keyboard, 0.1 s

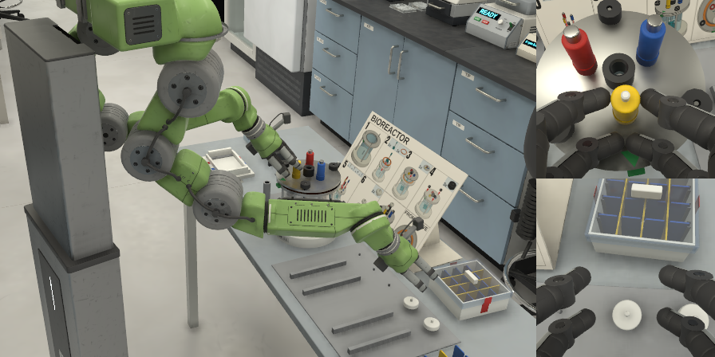R 372 927 1232, 58 75 33, 49 0 -87, 50, tips 19 -33 147, 18 33 147, -18 33 146, -18 -33 147. L 88 829 1546, 62 76 17, 24 1 -97, 21, tips 19 18 146, 18 -19 146, -18 -8 143, -18 8 142. Base. Camera 1033, 2 49 87, 100 -3 0

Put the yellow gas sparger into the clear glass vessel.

R> x1 L> r10 w1 z10 middle 0 -2 0 ring 0 2 0
